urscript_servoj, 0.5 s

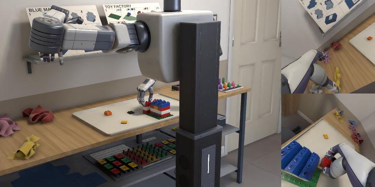R joints 54 50 -81 91 101 -51 -65, 476 -174 71, -1 0 -100, -1 100 0, 25, tips 15 25 124, 24 65 125, 7 66 124, -11 43 56, -22 42 50. L joints 67 106 -51 137 85 -66 37, 379 381 397, 0 0 -100, -100 0 0, 96, tips 15 12 123, 21 -106 124, 4 -106 125, -13 -107 122, -28 -104 102. Torso joints 785. Base. Camera -1052 956 658, 78 -56 -27, -59 -81 -3
servoj([0.9421, 0.8701, -1.4069, 1.5917, 1.7663, -0.8956, -1.1286]) # right
rq_move(188) # right
set_thumb([0.015, 0.025, 0.124]) # right
set_index([0.024, 0.065, 0.125]) # right
set_middle([0.007, 0.066, 0.124]) # right
set_ring([-0.011, 0.043, 0.056]) # right
set_little([-0.022, 0.042, 0.050]) # right
servoj([1.1662, 1.8555, -0.8856, 2.3891, 1.4887, -1.1561, 0.6487]) # left
rq_move(0) # left
set_thumb([0.015, 0.012, 0.123]) # left
set_index([0.021, -0.106, 0.124]) # left
set_middle([0.004, -0.106, 0.125]) # left
set_ring([-0.013, -0.107, 0.122]) # left
set_little([-0.028, -0.104, 0.102]) # left
set_torso([0.785])
set_base([0.000, 0.000, 0.0000])

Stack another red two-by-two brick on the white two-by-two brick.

servoj([0.9365, 0.8670, -1.4073, 1.5882, 1.7623, -0.8911, -1.1312]) # right
rq_move(227) # right
set_thumb([0.020, 0.062, 0.110]) # right
set_index([0.021, 0.046, 0.119]) # right
set_middle([0.005, 0.051, 0.118]) # right
set_ring([-0.010, 0.043, 0.056]) # right
set_little([-0.022, 0.042, 0.051]) # right
servoj([1.1654, 1.8540, -0.8857, 2.3881, 1.4878, -1.1565, 0.6489]) # left
